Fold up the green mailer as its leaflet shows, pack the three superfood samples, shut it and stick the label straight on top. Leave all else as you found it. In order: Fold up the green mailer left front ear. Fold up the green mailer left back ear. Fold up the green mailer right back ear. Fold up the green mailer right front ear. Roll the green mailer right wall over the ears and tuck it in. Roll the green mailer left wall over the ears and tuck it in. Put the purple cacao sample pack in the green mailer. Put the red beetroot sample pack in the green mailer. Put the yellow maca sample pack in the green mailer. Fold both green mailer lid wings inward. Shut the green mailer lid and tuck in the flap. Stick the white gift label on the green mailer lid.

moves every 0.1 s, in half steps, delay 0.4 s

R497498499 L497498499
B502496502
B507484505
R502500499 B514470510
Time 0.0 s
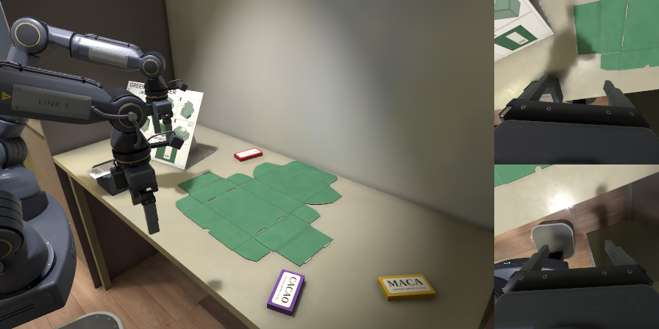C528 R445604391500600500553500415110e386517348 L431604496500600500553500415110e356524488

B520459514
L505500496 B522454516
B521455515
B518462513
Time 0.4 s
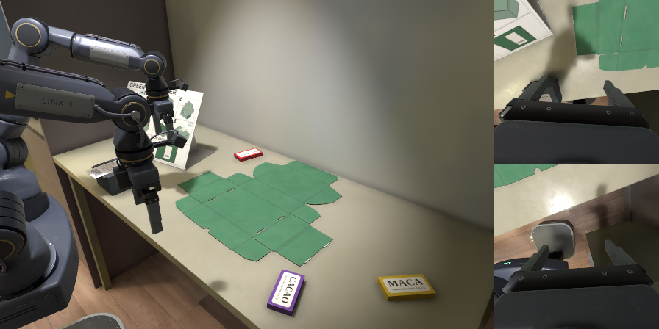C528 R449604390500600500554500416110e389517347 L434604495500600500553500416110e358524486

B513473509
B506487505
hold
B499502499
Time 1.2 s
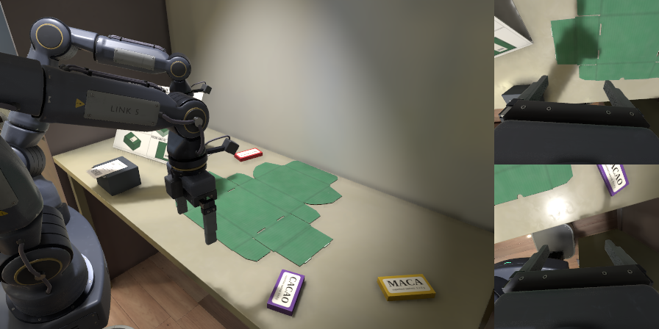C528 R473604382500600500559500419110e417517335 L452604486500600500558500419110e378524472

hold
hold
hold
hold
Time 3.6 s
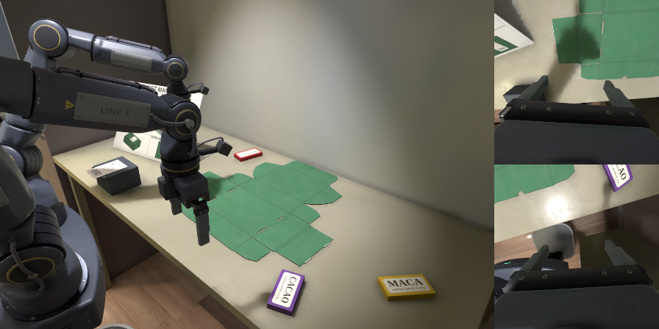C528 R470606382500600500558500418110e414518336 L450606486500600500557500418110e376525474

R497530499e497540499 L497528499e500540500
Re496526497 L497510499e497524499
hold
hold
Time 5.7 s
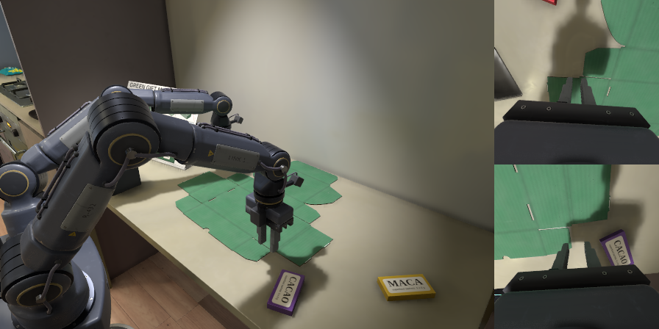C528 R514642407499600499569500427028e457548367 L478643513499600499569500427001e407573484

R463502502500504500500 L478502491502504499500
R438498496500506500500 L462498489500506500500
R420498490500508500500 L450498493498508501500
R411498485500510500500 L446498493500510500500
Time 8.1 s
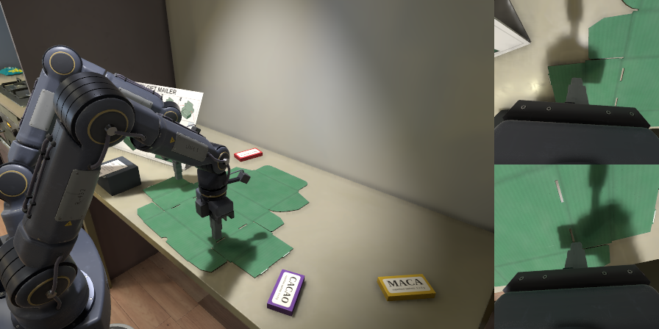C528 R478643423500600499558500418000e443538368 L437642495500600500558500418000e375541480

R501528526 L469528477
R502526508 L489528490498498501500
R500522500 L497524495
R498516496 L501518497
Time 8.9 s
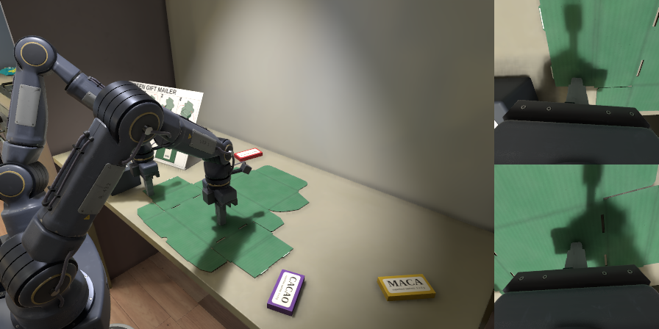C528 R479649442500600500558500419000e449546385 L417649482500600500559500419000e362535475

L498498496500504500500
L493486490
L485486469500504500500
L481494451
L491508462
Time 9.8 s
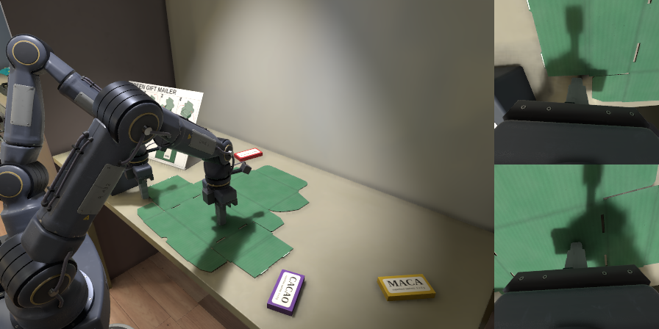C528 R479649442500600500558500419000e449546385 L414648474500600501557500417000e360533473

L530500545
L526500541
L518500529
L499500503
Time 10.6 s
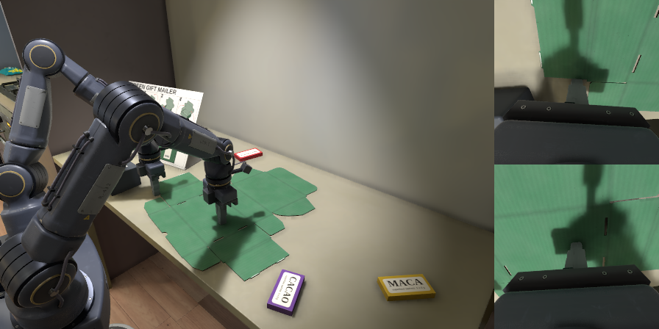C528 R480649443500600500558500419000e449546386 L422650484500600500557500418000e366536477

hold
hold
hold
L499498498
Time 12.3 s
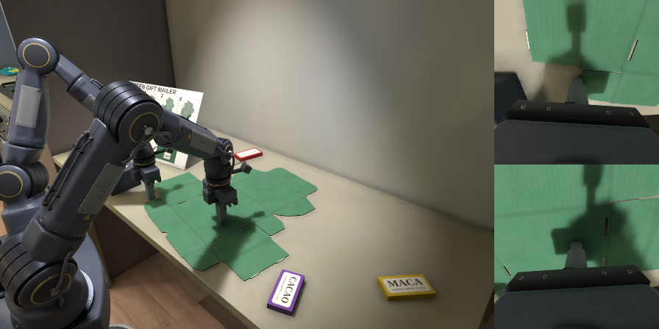C528 R480649443501600500558500419000e449546385 L419650476499600501560501420000e365535473

L521456474
L525460468
L528468462
L531474459
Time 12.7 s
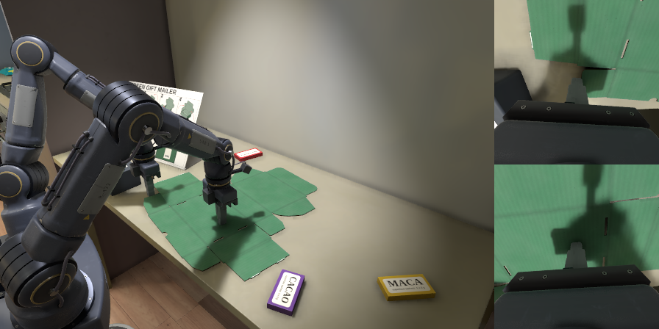C528 R480649443501600500558500419000e449546385 L420644475499600501560501420000e362534472

L531484459
L531488459
L529498459
L529506459
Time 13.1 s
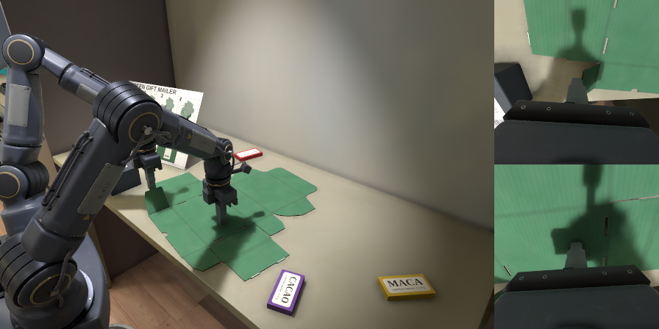C528 R480649443501600500558500419000e449546385 L425634468499600501559501420000e361532469

L528514460
L527520463
L525524464
L522526467
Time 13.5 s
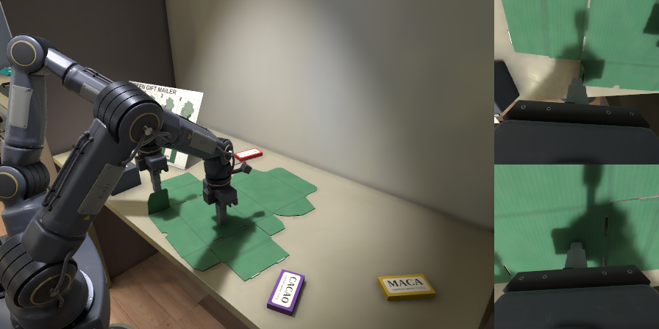C528 R480649443501600500558500419000e449546385 L432633459500600500559501420000e367533466

L516532477
L507538488
L499536498
L495530504
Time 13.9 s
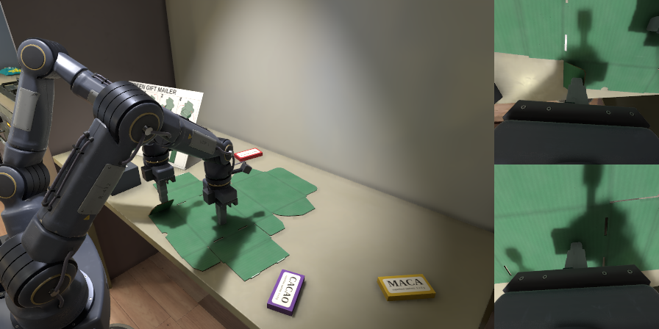C528 R480649443501600500558500419000e449546385 L437637452500600500560501420000e374535464

L497520504
L498514501
hold
hold
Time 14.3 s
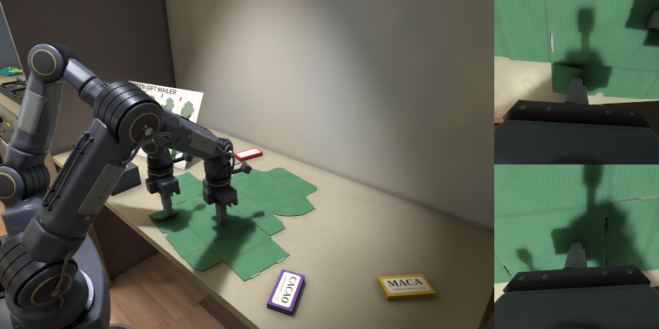C528 R480649443501600501558500419000e449546385 L439646449500600500560500420000e380538462

L506486508
L516462519
L526448541
L532448562
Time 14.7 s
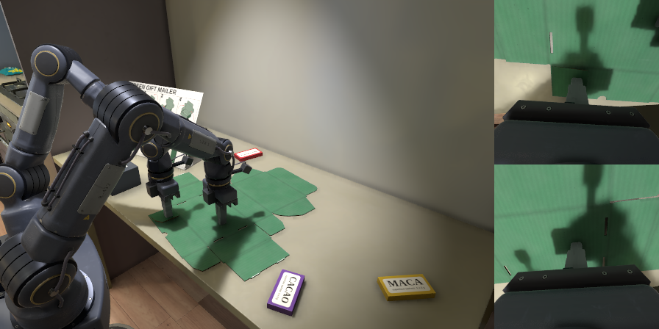C528 R480649443501600501558500419000e449546385 L439647450500600500560500420000e381538462

L533466578
L531480585
L530490592
L529498593
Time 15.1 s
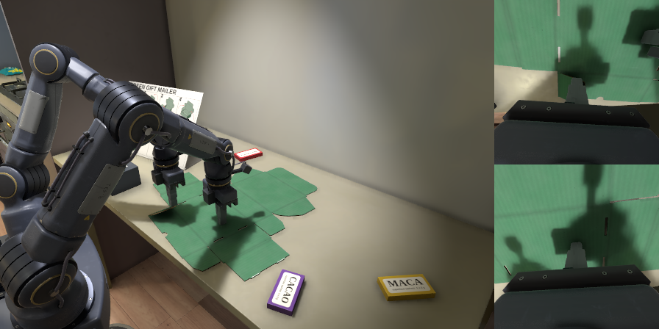C528 R480649443501600501558500419000e449546385 L444639456500600500559500420000e379537464

L529504593
L528508591
L526510592
L526512592
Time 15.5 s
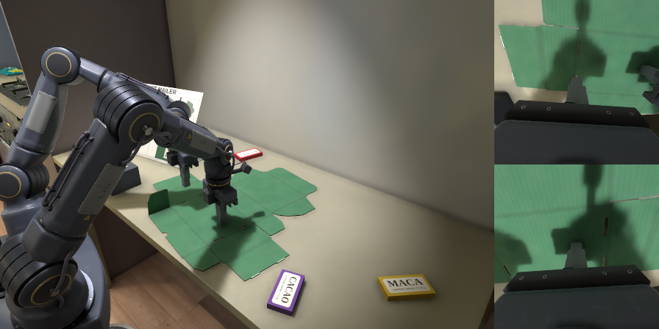C528 R480649443501600501558500419000e449546385 L451635476500600500559500420000e381540471

L526518587
L524528577
L515538550
L506542517
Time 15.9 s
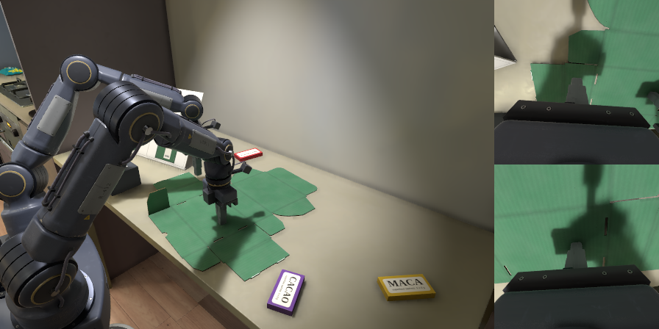C528 R480649443501600500558500419000e449546385 L458637499500600500559500420000e388549480

L502536499
L500530496
L504516494
L503508492
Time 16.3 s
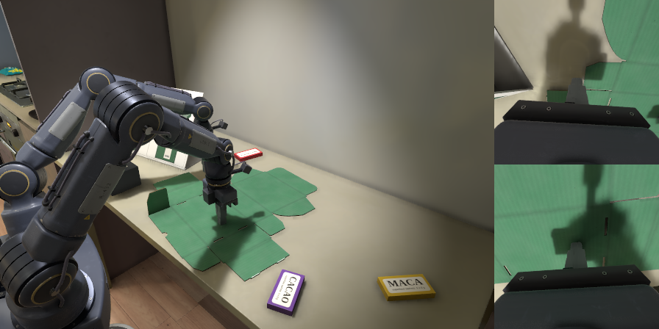C528 R480649443501600500558500419000e449546385 L462645510500600500559500420000e393557486

L506504488
L508500485
L507496486
L504488494
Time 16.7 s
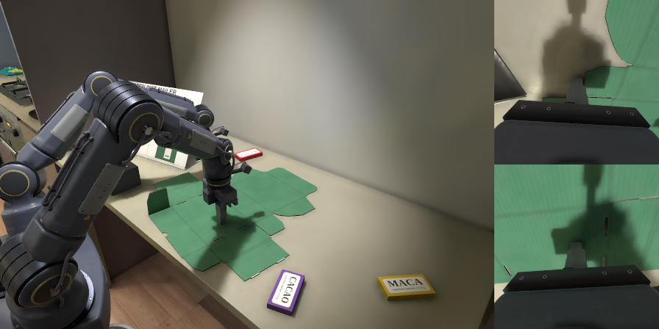C528 R480649443501600500558500419000e449546385 L462650510500600500559500420000e395559486

L503478492
L506470490
L510462484
L515456480
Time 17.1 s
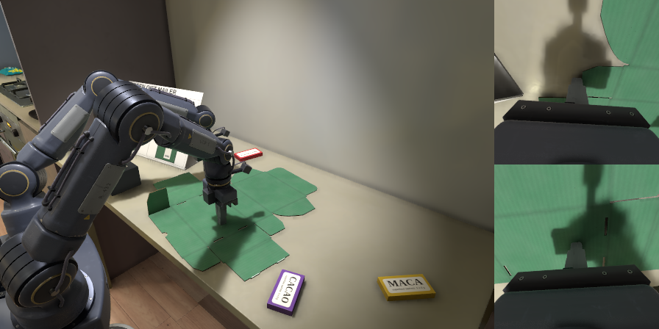C528 R480649443501600500558500419000e449546385 L463649508500600501560501420000e395559485

L518456472
L523460465
L527466458
L530476457
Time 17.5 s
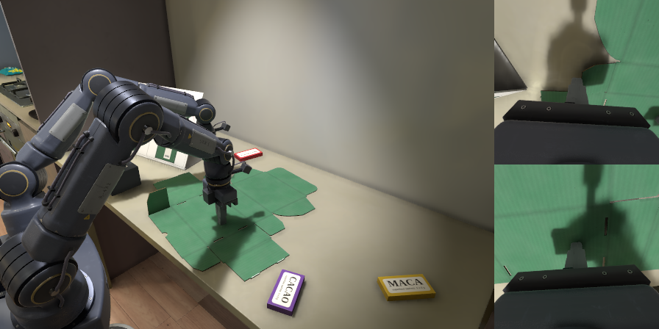C528 R480649443501600500558500419000e449546385 L464643507499600501560501420000e395557484

L531486454
L531494454
L529498458
L528504460
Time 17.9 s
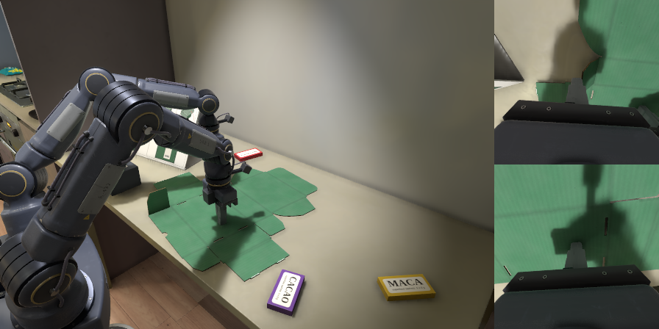C528 R480649443501600500558500419000e449546385 L468634501500600501560501420000e396555480

L528514460
L527520463
L525522464
L522526467
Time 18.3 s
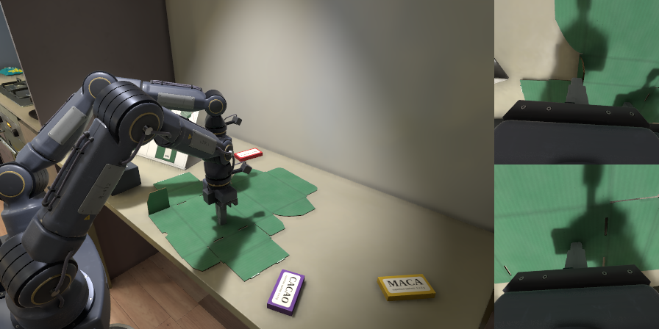C528 R480649443501600500558500419000e449546385 L475633492500600500559500420000e400557476

L514532478
L507540488
L501536497
L495530504
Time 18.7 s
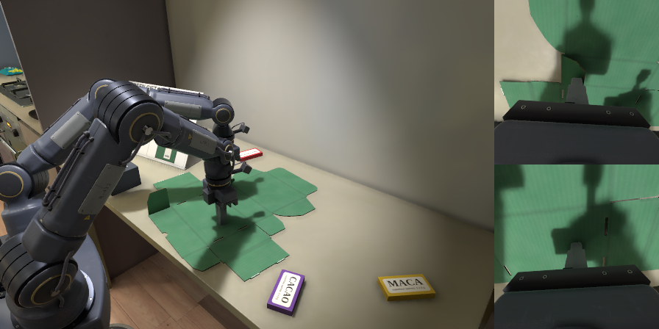C528 R480649443501600500558500419000e449546385 L482639483500600500559500420000e406562471

L495520504
L498514501
hold
hold
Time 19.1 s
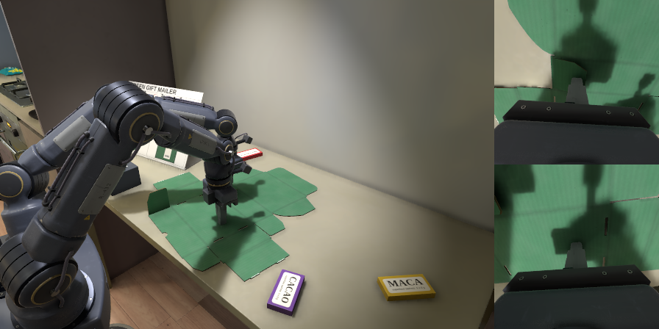C528 R480649443501600501558500419000e449546385 L483646482500600500559500420000e408565471

L495492498500524500500
L491474495500550500540
L481458489500558500540
L473454484500558500540
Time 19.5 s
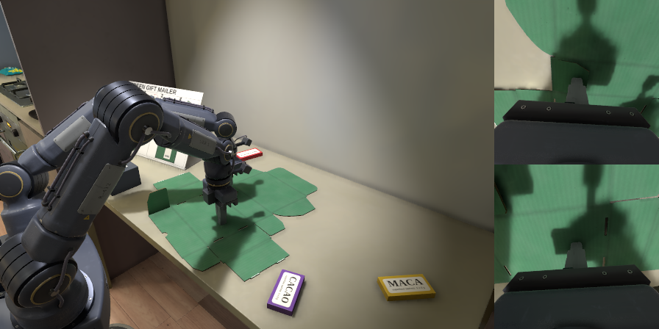C528 R480649443501600501558500419000e449546385 L483647482500600500559500420000e408565471

L463466482500558500540
R497514493 L454480478500560500540
R503494488 L451494466500558500540
R516468477 L452502454500558500540
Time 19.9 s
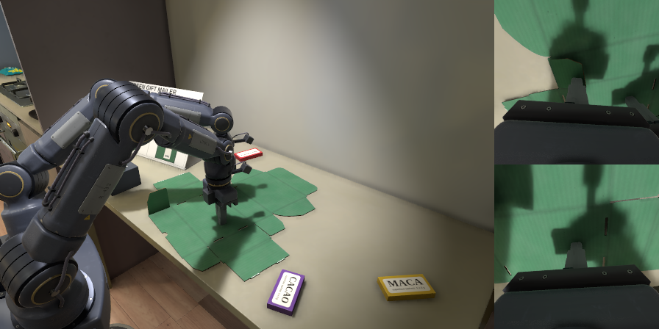C528 R480649443501600500558500419000e449546385 L480641480500600500528500404003e405562472

R538448464500498500500 L453504443500558500533
R558446450 L456510441500558500500
R576466446 L469526453501558502500
R590482451 L477540466501558502500e505512515
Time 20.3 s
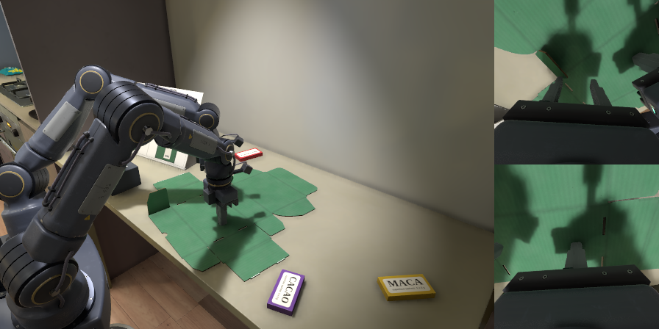C528 R481648441500600500558500419000e449546385 L470638474500600500484500401061e397554474

R597494467 L488544484500558500500e510520522
R601500483 L494534496498554501500
R599510493 L497526499498532501500
R592520498 L498524501
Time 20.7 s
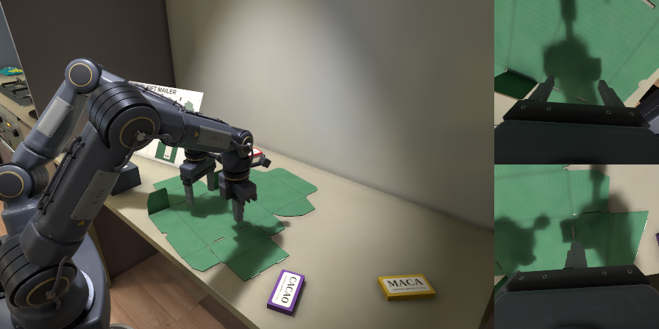C528 R495639431500600500559500419000e450544377 L462642463500600501442501419087e392549474

R556534502 L498522501
R523546502 L497530499
R504542503 L497532499
R497530504
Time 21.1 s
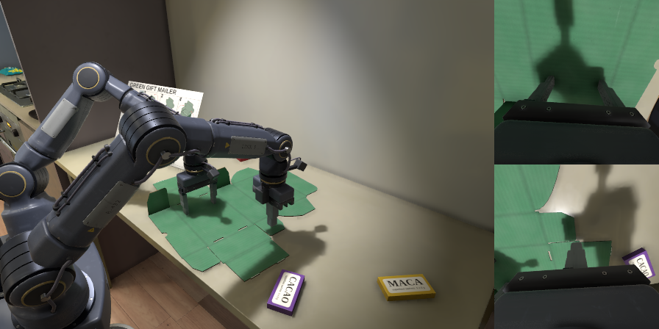C528 R517640427499600500559500419000e460553379 L461649462500600500420500441086e394553478

R495518504
R494508507 L497532499500500500500
R494502510
R489502514
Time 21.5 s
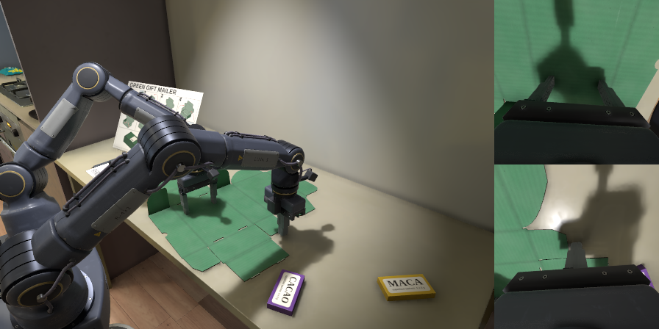C528 R522648428500600500559500419000e466561383 L461649462500600500420500441086e394553478

R491496513
R493490508
R494478507
R493470508
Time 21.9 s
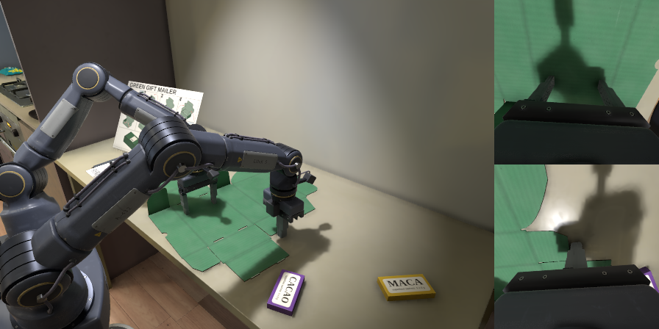C528 R522650429500600499559499419000e466561384 L461649462500600500420500441086e395553478

R489462514
R484456518
R480456527
R475460532
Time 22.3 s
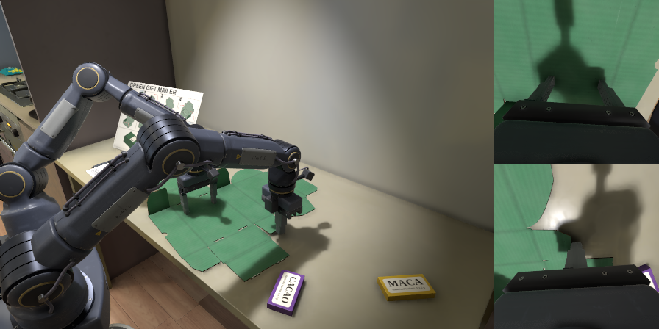C528 R521646430500600499559499419000e464560384 L461649462500600500420500441086e394553478

R472466538
R469474541
R467484542
R471490541
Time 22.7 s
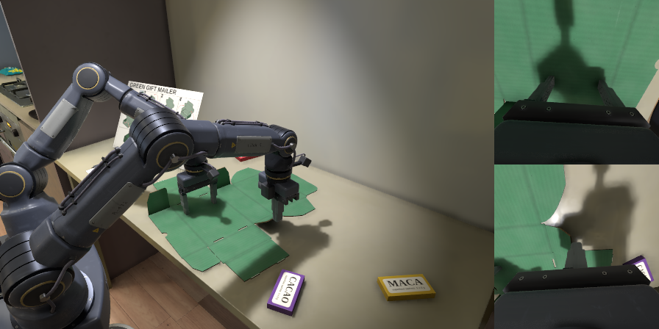C528 R518637434500600499559499419000e461557385 L461649462500600500420500441086e394553478

R469498541
R471504541
R472514538
R473520537
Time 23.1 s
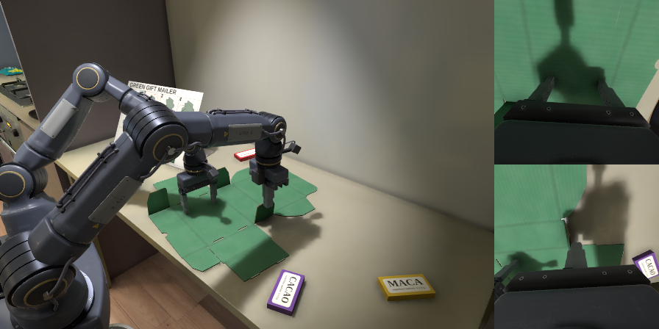C528 R511633443500600500559500419000e459556389 L461649462500600500420500441086e394553478

R473524533
R475526532
R483532521
R492540511
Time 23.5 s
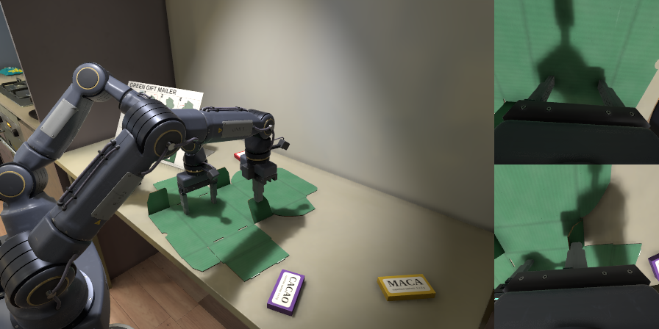C528 R505636452500600500559500419000e457557394 L461649462500600500420500441086e394553478

R498538501
R502530495
R504520494
R503514496
